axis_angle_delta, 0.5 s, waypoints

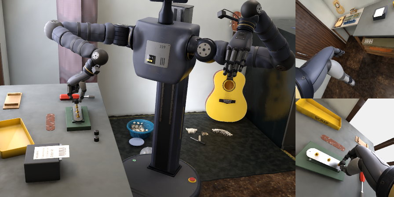R 431 -240 78, 0 0 -100, 57 -82 0, 6, tips 15 32 124, 15 62 126, 7 45 62, -11 42 56, -22 42 51. L 374 410 346, 0 0 -100, -100 0 0, 96, tips 15 12 123, 21 -106 124, 4 -106 125, -13 -107 122, -28 -104 102. Camera 1607 669 740, -83 -39 -40, -45 89 6

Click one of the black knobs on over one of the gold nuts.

right position: -0.1 0.0 -1.2; gripper: 0.0; thumb: 0.1 1.3 -0.4; index: 0.2 -1.3 -0.4; middle: 0.0 0.0 0.0; ring: 0.0 0.0 0.0; little: 0.0 0.0 0.0
left position: 0.0 0.0 0.0
